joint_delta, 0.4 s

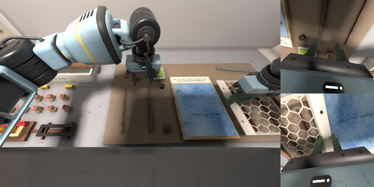R joints 117 79 -78 130 -87 96 -130, 388 -355 64, 1 0 -100, -2 100 0, 29. L joints 118 11 -79 94 -94 100 -97, 479 -9 68, 0 0 -100, -2 100 0, 54. Torso joints 330. Base. Head 0 57. Camera 209 0 397, 54 0 -84, 0 -100 0

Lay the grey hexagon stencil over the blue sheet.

R521332504529519522698490 L500501501501500500500500 B500500500
